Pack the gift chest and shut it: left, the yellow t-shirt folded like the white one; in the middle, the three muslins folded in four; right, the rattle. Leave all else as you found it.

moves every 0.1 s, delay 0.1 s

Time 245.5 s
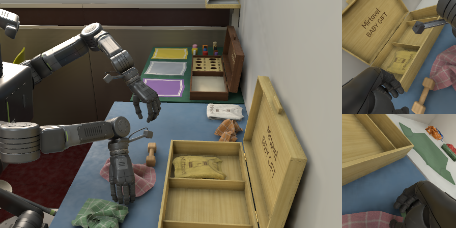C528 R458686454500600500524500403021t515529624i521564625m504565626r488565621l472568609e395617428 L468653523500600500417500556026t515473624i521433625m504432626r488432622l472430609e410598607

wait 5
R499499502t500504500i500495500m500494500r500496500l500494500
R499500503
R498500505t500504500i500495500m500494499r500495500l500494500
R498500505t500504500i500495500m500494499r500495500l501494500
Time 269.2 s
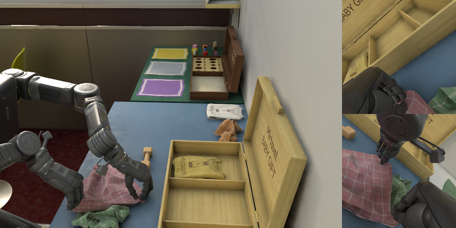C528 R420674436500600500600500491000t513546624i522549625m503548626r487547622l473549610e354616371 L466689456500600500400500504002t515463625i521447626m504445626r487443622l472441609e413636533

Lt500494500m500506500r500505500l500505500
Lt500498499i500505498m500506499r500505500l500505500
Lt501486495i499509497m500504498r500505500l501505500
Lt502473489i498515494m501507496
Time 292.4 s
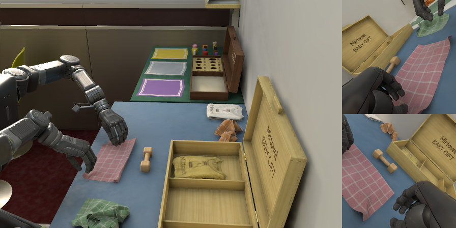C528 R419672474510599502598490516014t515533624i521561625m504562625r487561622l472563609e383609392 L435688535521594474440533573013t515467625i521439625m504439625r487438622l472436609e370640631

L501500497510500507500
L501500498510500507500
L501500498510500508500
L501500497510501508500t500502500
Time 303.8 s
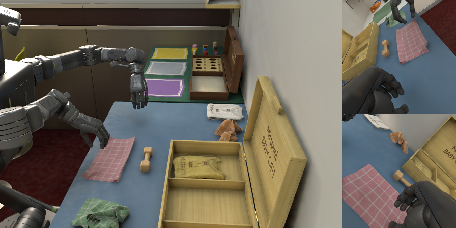C528 R423672510508600501599492508029t515525624i521569625m504569625r487569622l473571609e390608429 L453671588499600500488500599021t515471623i521435625m504433625r487432621l473431610e390633655

R502499523501516503500 L512499485500512499500m500500501
R502499523501517503500 L511499483500513499500t500504501m500499500
R502499521500516502500 L509500483500514500500m500500499
R501500520500516502500 L507500482500514500500
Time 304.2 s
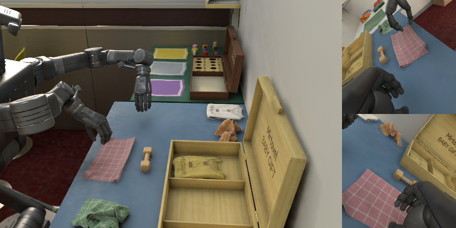C528 R424672521504600500598496482030t515525624i521569625m504570625r487570622l473572609e401606448 L459671581500600500509500600024t515473624i521434625m504433625r487432621l473431610e400634645

R501500519501516502500 L506500481500513500500
R501500518501516502500 L505500480500513499500
R501500517500516501500 L504501479500514499500
R501500516500516501500 L502501479500514500500
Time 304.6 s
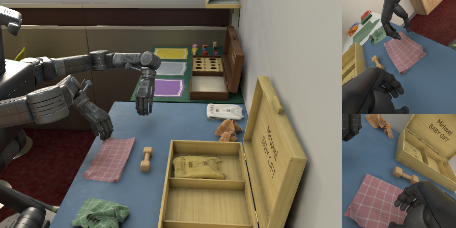C528 R425673529502600500592499460030t515525624i521569625m504570625r487570622l473572609e406607462 L461672573500600500528500596025t515473624i521434625m504433625r487432621l473431610e408635635

R501500515500516501500e505500530 L501501479501514500500e515497475
R502501512500516501500e502496528 L500501478501513499500e514496475
R502501511500516500500e502497526 L499502478500513500500e512499475
R502503510500516500500e503505523 L497504477500513500500
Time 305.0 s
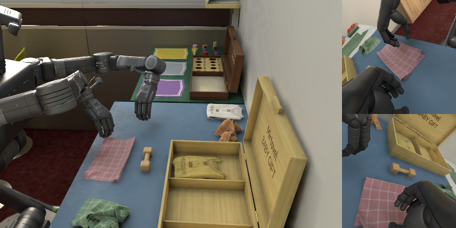C528 R426673535500600500579500439030t515525624i521569625m504570625r487570622l473572609e407606474 L462673564500600500547500588025t515473624i521434625m504433625r487432621l473431610e413634625

R503506509500516500500e505515521 L495506476500514500500
R506510508500516500500e506524518 L494509474500514500500
R508514507500516500500e506529516 L493512472500514500500
R508514505500515500500e505527514 L492513474500512499500
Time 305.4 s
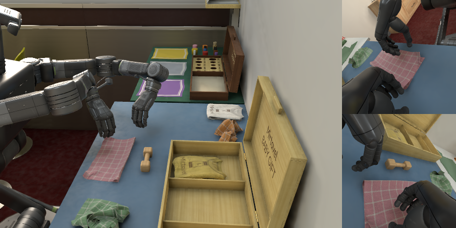C528 R428678539500600500563500422030t515525624i521569625m504570625r487570622l473572609e409614482 L460677554500600500564500577025t515473624i521434625m504433625r487432621l473431610e417635614

R506513503500512500500e503519512 L492512478500510499500
R504509502500509499500e501510508 L493508484500508500500
R502506501500506499500 L495504489500505500500
R501503500 L496502494500502500500
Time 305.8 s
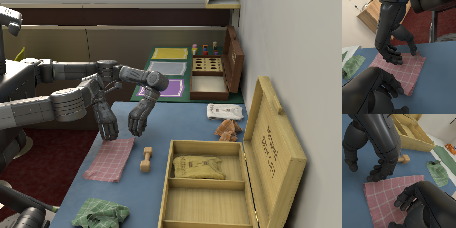C528 R431682540500600500551500414030t515524624i521569625m504570625r487570622l473572609e410620486 L458682546500600500572500569025t515473624i521434625m504433625r487432621l473431610e419637608

hold
hold
hold
R499501499 L499501500
R499503499 L498503500
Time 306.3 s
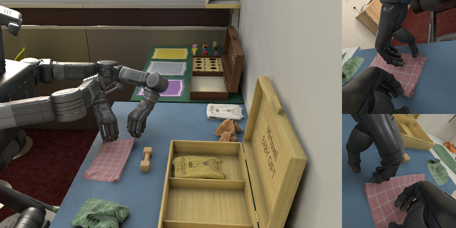C528 R431683540500600500551500414030t515524624i521569625m504570625r487570622l473572609e410620486 L458682546500600500573500569025t515473624i521434625m504433625r487432621l473431610e419638608

R499506500 L497506499
R499507501501500500500 L496507498501501500500
R499508502 L495508498
R498508503 L494509498
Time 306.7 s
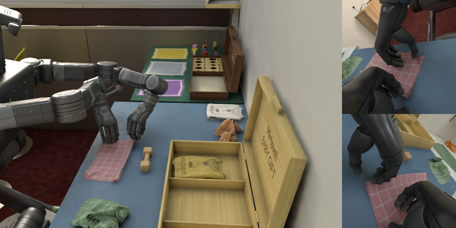C528 R431686541500600500551500414030t515524624i521569625m504570625r487570622l473572609e410622487 L457685546500600500573500568025t515473624i521434625m504433625r487432621l473431610e419639608

R497506505 L493508498
R496504506e500511506 L493506497
R496502505e500513504 L494503496
R496501504e500511503 L495501496
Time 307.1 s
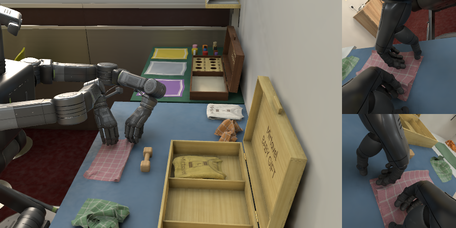C528 R430689543500600500551500414030t515525624i521569625m504570625r487570622l473572609e410626489 L454688545500600500573500568025t515473624i521434625m504433625r487432621l473431610e418641609

Re500506502 L497500498
hold
hold
L499499499
hold
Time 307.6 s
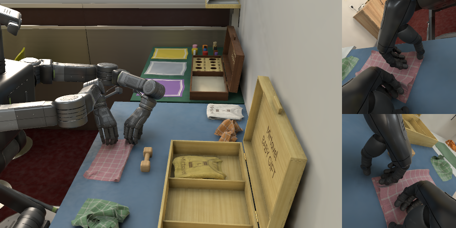C528 R430689544500600500551500414030t515525624i521569625m504570625r487570622l473572609e410627489 L454689544500600500573500568025t515473624i521434625m504433625r487432621l473431610e418641609

R499500499 L499500499
R499501499 L499501499
R499502499 L499502499
R499503499 L499503499i501499500
Li501498501
L499502500
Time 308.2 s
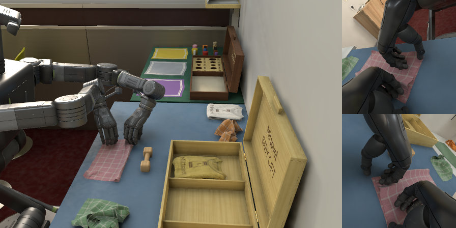C528 R430689544500600500551500414030t515525624i521569625m504570625r487570622l473572609e410628489 L454689544500600500573500568024t515473624i521435624m504434625r487432621l473431610e418642609

Rt500499500 Lm500499501
Li500497501
Rm500500501
Li500496501
Rt500502501i500499501m500498501r500497500l500498500 Lt500498500i500500501m500502500r500502500l500503500
R499503498t500504500i500496500m500495500r500495500l500495500 L498502499t500495500i500503500m500505500r500504500l500505500
R500502497t500505500i500495500r500495500 L497502498i500504500r500504500l500506500
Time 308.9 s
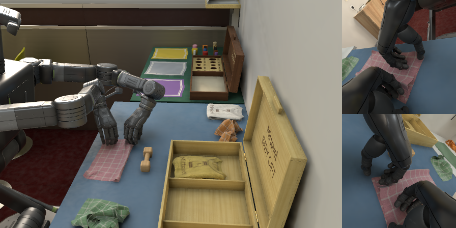C528 R430689544500600500551500414027t515525625i521567626m504567625r487567622l473569609e410628489 L453689544500600500573500568020t515471624i521436625m504436625r487434621l472433610e418642609

R501502496t500506500i500494500m500495500r500495500l500495500 L497502498t500496500i500504500m500505500r500504500l500506500
R501502495i500495500m500495500r500495500l500495500 L498502498t500496500i500503500m500505500r500504500l500506500
R501502495t501505500i500495500m500495500r500495500l500495500 L498502498t500496500i500503500m500504500r500504500l500506500
R501502495t501506500i500494500m500495500r500495500l500494500 L497502498t500496500i500503500m500505500r500504500l500506499
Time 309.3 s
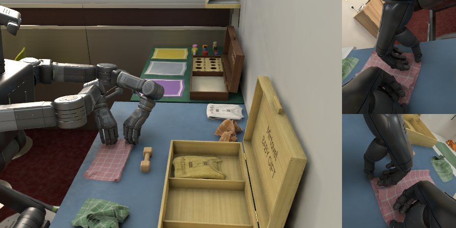C528 R430689542500600501551500414016t515529625i521561625m504561625r487561622l472563609e410627488 L453689543500600500573500568009t515466624i521442625m504442625r487440621l472441610e418642609

R501502495t500506500i500495500m500495500r500495500l500494500 L497502498t500496500i500503501m500504500r500504500l500506499
R501502495t500506500i500494500m500495500r500495500l500494500 L497502498t500496500i500503501m500504500r500504500l500506500
R502503495t500507499i500494500m500495500r500495500l500494500 L497502497t500495500i500503501m500505501r500504500l500505500
R502502495t500508499i500494499m500495500r500494500l500494500 L497502497t500494499i500504500m500505500r500504500l501504500
